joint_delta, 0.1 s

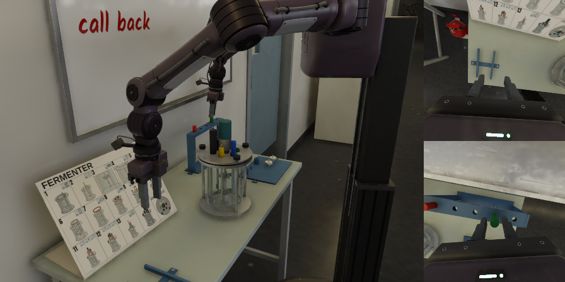R joints 84 63 -121 69 -46 8 -75, 503 -507 234, 14 -1 -99, -8 -100 0, 34. L joints 88 43 -124 71 -55 9 -76, 536 348 240, 0 0 -100, -29 -96 0, 44. Torso joints 941. Base. Camera 252 1108 691, 15 -93 -34, -99 -15 -2

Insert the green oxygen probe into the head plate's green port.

R500499500499500501500466 L500499500499500501500500 B500500500
